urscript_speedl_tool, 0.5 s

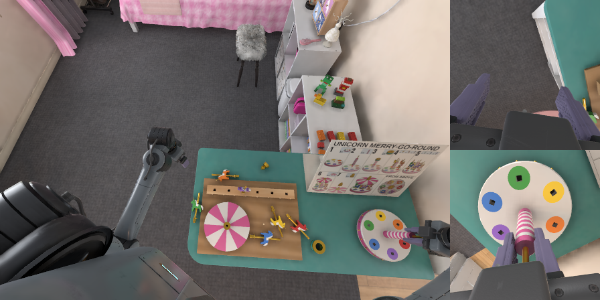R 674 737 -50, 0 100 -1, 45 1 89, 27. L -212 767 261, 0 100 0, 82 0 -58, 94. Base. Head 35 69. Camera 881, 0 93 36, 100 0 0

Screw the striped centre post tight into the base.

speedl(in_tool([0.001, -0.001, -0.002, -0.01, -0.01, 2.07]), a=5) # right
rq_move(255) # right
speedl(in_tool([0.000, 0.000, 0.000, 0.00, 0.00, 0.00]), a=5) # left
rq_move(0) # left
set_base([0.000, 0.000, 0.000])
set_head([0.00, 0.00])
